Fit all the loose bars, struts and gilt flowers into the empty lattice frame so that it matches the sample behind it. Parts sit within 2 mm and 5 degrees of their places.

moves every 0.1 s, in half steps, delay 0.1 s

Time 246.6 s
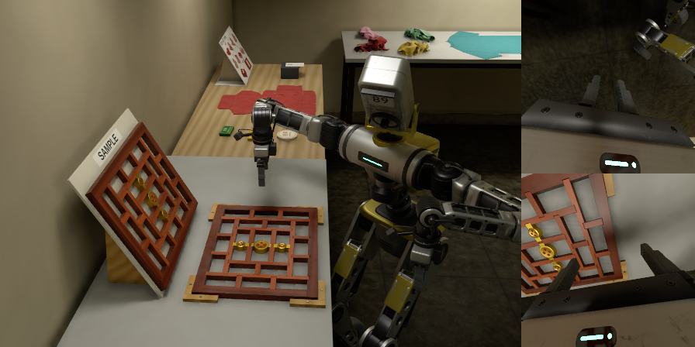C529 R496719654500600499509501600110e500688722 L598735532500600500544500590029e669691527

hold
hold
hold
hold
hold
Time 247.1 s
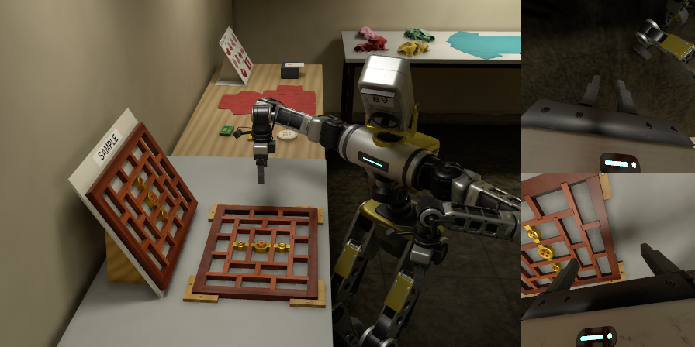C529 R495719655500600500509500600110e500688723 L598735532500600500544500590029e669691527

hold
hold
hold
hold
hold
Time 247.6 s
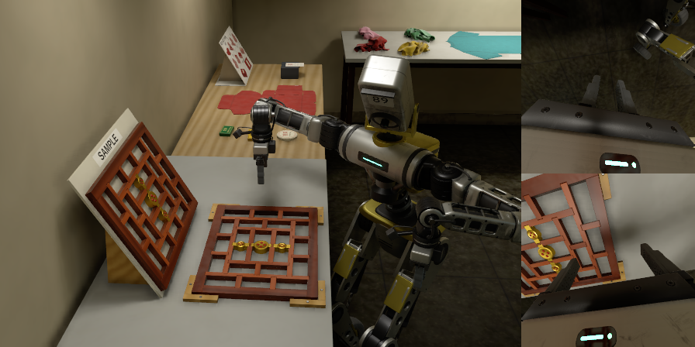C529 R495719655500600500509500600110e500688723 L598735532500600500544500590029e669691527

done
